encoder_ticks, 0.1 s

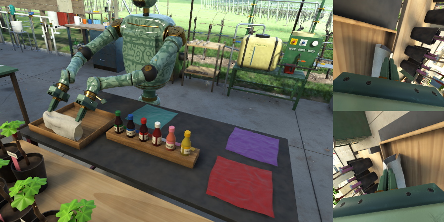R joints 63 18 -72 59 44 -50 -32, 695 -136 104, 70 11 -71, -70 -11 -71, 2. L joints 62 5 -75 57 34 -73 3, 663 61 103, 70 11 -71, 70 10 71, 2. Torso joints 390. Base. Camera 1174 912 666, -74 -47 -48, -56 83 5
2762,2256,1226,2715,2545,1479,1679,2,2756,2105,1195,2697,2433,1216,2083,2,390,0,0,2048

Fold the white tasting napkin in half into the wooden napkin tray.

2733,2281,1226,2766,2512,1470,1716,0,2736,2119,1177,2738,2423,1194,2123,0,391,0,0,2048
